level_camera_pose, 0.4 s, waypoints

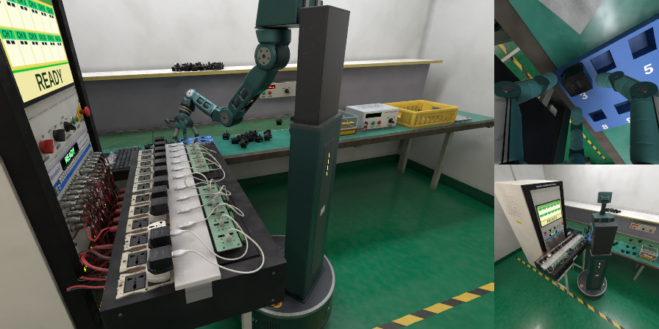R -325 460 1296, 2 100 -7, 68 4 74, 60, tips 0 -38 152, 33 19 152, -33 19 152. Base. Camera 540, -1 41 91, 100 2 0
R419615574502600493568504574060t500500500i500500500m500500500 B500500500

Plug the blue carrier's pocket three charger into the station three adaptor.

R419622574502600493567504574060t500501500i500501500
